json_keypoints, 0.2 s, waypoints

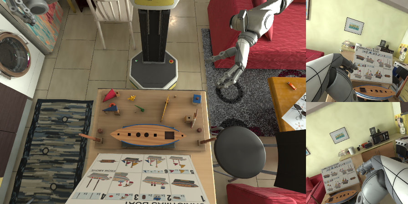R 483 -347 1397, 33 77 -54, 93 -37 4, 104, tips 9 -10 133, 25 112 135, 7 113 135, -11 113 131. L 611 238 1230, 25 -77 -59, -97 -19 -17, 104, tips 9 10 133, 25 -112 135, 6 -113 135, -11 -113 131. Base. Camera 931 9 1767, -33 0 -94, -2 100 0
{"right": {"points": [443.4, -439.8, 1462.6, 425.3, -324.4, 1394.9, 540.2, -369.9, 1399.6], "thumb": [8.8, -10.0, 133.1], "index": [24.9, 112.3, 134.9], "middle": [6.5, 112.7, 135.3], "ring": [-11.4, 113.1, 131.3]}, "left": {"points": [580.9, 330.4, 1300.9, 550.7, 227.0, 1219.4, 670.5, 249.9, 1239.9], "thumb": [8.8, 10.0, 133.1], "index": [24.9, -112.4, 134.9], "middle": [6.5, -112.7, 135.3], "ring": [-11.4, -113.2, 131.3]}, "base": [0.0, 0.0, 0.000]}

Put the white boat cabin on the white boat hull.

{"right": {"points": [443.6, -439.9, 1462.5, 425.4, -324.5, 1394.9, 540.4, -370.0, 1399.4], "thumb": [8.8, -9.9, 133.1]}, "left": {"points": [582.7, 337.5, 1278.9, 548.6, 227.6, 1208.3, 668.4, 258.5, 1210.9], "thumb": [8.8, 9.9, 133.1], "index": [24.9, -112.5, 134.8], "middle": [6.5, -112.5, 135.3]}, "base": [-0.2, 0.0, 0.000]}
